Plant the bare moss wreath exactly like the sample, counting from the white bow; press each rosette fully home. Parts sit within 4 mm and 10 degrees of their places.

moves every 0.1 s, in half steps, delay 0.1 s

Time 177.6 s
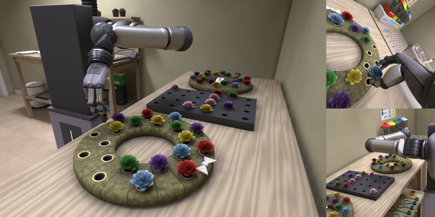C524 R461555366500600500488500401036t513514604i520563606m505563605r492536548e519515437

R466504504
R484506504
R497506503
hold
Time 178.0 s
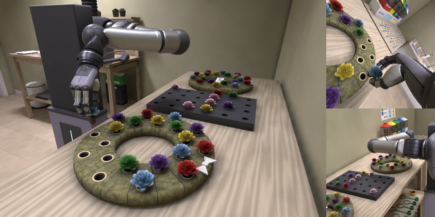C524 R455556366499600500483500401036t513514604i520563606m505563605r492536548e516517433

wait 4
R499498504
hold
hold
R501498504
hold
hold
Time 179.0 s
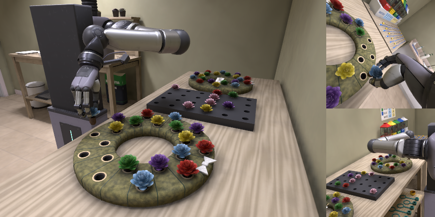C524 R455556366499600500483500401036t513515604i520563606m505563605r492536548e516517433

R498498502500502498500
R497508503
R496526501
R496542501
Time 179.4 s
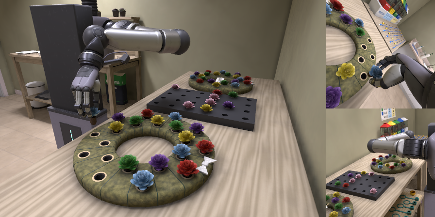C524 R455556366500600500483500402036t513515604i520563606m505563605r492536548e516517433

R498550500
R498548502
R499544504
R498534502
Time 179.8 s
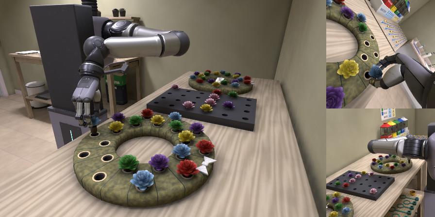C524 R455563366500600500482500402036t513514604i520563606m505563605r492536548e516518433

R498524502
R498514502
hold
hold
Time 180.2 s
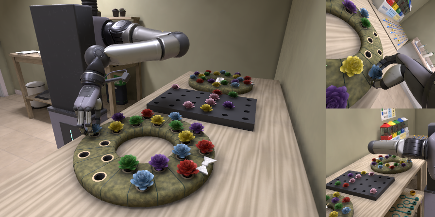C524 R454569366500600500482500402039t513512605i520564606m505564605r492536548e515519432

hold
Rt501505500i499497500m500498500
R498498502t500501500i500499500m500499500
R498496502t500499500i500501500m500501500
Rt500498500i500502500m500502500
R501494504t500497500i500504500m500504500
R501490504t500493500i500509500m500508500r500499502
R500480502m500508500r500499504
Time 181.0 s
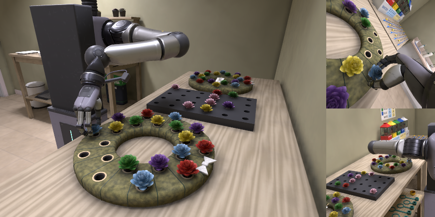C524 R454569366500600500482500402046t513508605i521568606m505567606r492536548e516519432

R500470502t499497500r500499505
R504452501500498500500r500499505
R517436502500494500500i499500500
R546428502500486500500r500500502
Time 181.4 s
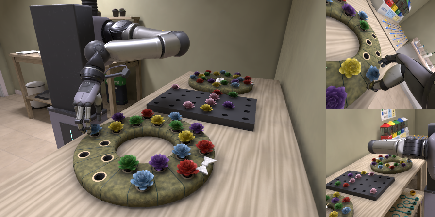C524 R455565366500600500483500402059t513503605i521575606m505575606r492534553e516518433

R577432503500478500500r500500501
R612450505500468500500r500500501
R638470512500460500500
R654486519500454500500e539452583
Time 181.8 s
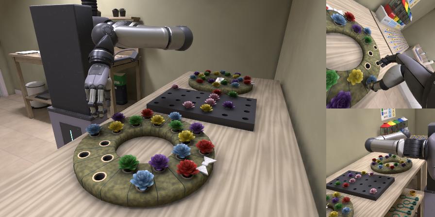C524 R466554366500600500494500400059t512503605i520575606m505575606r492534555e520513438

R660494527500452500500e537446590
R658496538500452498500e528448588
R656496547500452498500
R654498555500452498500
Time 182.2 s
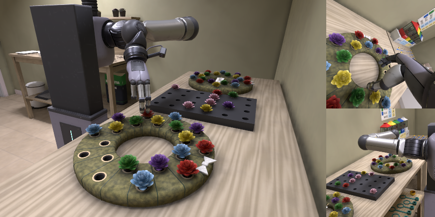C524 R493552370500600500521500402059t512503605i520575606m505575606r492534555e527505453

R652498564500452500500
R648498573500452500500
R642498583500452500500
R637498590500452498500
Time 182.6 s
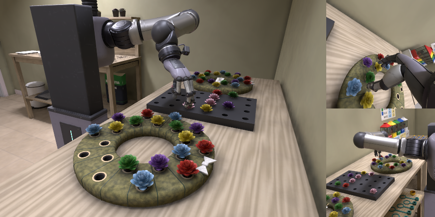C524 R520552380500600500548500412059t512503605i520575606m505575606r492534555e529498469

R631498598500454498500
R626498605500454500500
R620498612500452500500
R613498620500452500500
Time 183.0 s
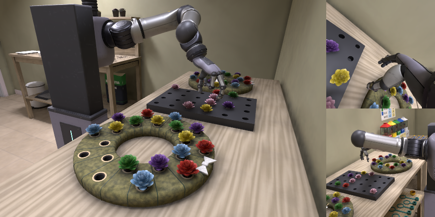C524 R543552396500600500571500429059t512503605i520575606m505575606r492534555e528493483

R608500623500452498500
R599510629502454500500
R591524629502454500500e481500560
R580540628502456500500
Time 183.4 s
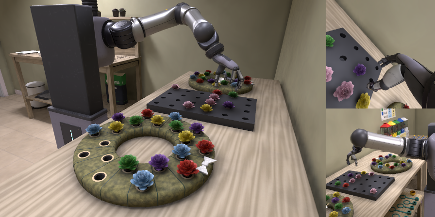C524 R562553417500600499588500452059t512503605i520575606m505575606r492534555e524490496

R568550620500460500500
R555546607500466498500
R541536591500470498500
R530522571502478498500
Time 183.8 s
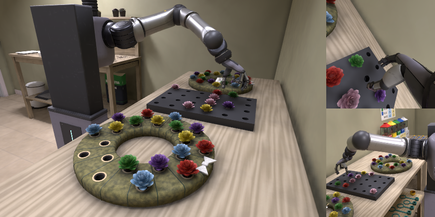C524 R574560436500600499596500473059t512503605i520575606m505575606r492534555e521492504

R520512551502484500500
R511508530
R503506514500494500500
R499504504500498500500
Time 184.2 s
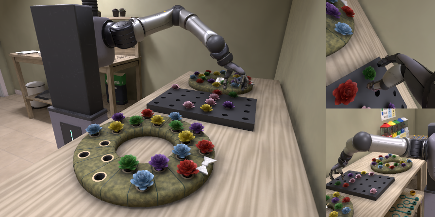C524 R580564447500600500599500485059t512503605i520575606m505575606r492534555e520492507

hold
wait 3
R498498498
R497498497
hold
